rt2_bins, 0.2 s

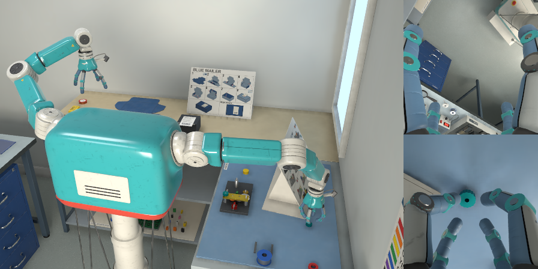R 264 -704 58, 0 0 -100, -96 29 0, 36, tips 0 -25 123, 25 0 123, 0 25 123, -24 0 124. L 416 309 486, 0 0 -100, 0 -100 0, 126, tips 0 73 123, 73 0 123, 0 -73 123, -73 0 123. Base. Camera -1081 -575 1175, 84 21 -49, 24 -97 0

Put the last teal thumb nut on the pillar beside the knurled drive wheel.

0 131 130 119 128 128 128 199 128 130 128 125 128 127 128 125 127 132 128 126 128 128 128 128 128 128 0 128 128 128 128 128 128 128 128 128 128 128 128 128 128 128
